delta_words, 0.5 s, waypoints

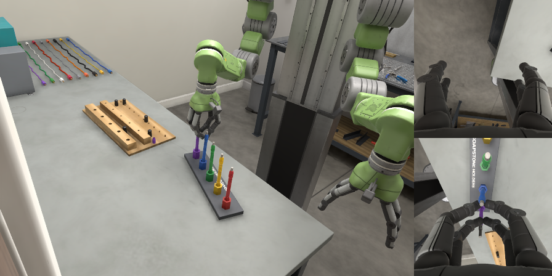R 27 521 842, 0 100 1, -88 0 -47, 3, tips 17 -9 145, 18 9 145, -18 6 144, -18 -7 144. L 378 491 470, 0 100 0, -76 0 65, 126, tips 18 74 147, 18 -74 147, -18 -74 147, -18 74 147. Base. Camera 670, 4 54 84, 100 -8 0

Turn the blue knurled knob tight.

R right 2 near 2 cw 2 open 14t500493500i500507501m500504500r500496500 L right 1 down 1 near 2 tipaway 0 B500500500
